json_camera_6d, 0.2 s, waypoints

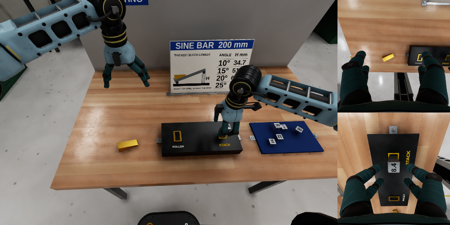R 206 51 588, 1 60 80, 4 80 -60, 50, tips 18 -33 131, 19 33 131, -19 32 131, -19 -32 131. L -140 -109 519, 0 60 80, 100 -4 3, 112, tips 19 66 131, 19 -66 131, -19 -66 131, -19 66 131. Base. Camera 1515, 0 -60 -80
{"right": {"position": [0.206, 0.051, 0.588], "rotation": [0.999, -0.035, 0.019, 0.039, 0.796, -0.604], "gripper": 0.050, "thumb": [0.018, -0.033, 0.131], "index": [0.019, 0.033, 0.131], "middle": [-0.019, 0.032, 0.131], "ring": [-0.019, -0.032, 0.131]}, "left": {"position": [-0.140, -0.109, 0.519], "rotation": [-0.048, -0.799, 0.599, 0.999, -0.038, 0.030], "gripper": 0.112, "thumb": [0.019, 0.066, 0.131], "index": [0.019, -0.066, 0.131], "middle": [-0.019, -0.066, 0.131], "ring": [-0.019, 0.066, 0.131]}, "base": [0.000, 0.000, 0.000]}

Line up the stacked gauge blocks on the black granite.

{"right": {"position": [0.206, 0.045, 0.580], "rotation": [0.999, -0.035, 0.019, 0.039, 0.796, -0.604], "gripper": 0.050, "thumb": [0.018, -0.033, 0.132], "index": [0.019, 0.033, 0.132], "middle": [-0.019, 0.032, 0.131], "ring": [-0.019, -0.032, 0.131]}, "left": {"position": [-0.140, -0.109, 0.519], "rotation": [-0.048, -0.799, 0.600, 0.999, -0.038, 0.030], "gripper": 0.112, "thumb": [0.019, 0.066, 0.131], "index": [0.019, -0.066, 0.131], "middle": [-0.019, -0.066, 0.131], "ring": [-0.019, 0.066, 0.131]}, "base": [0.000, 0.000, 0.000]}
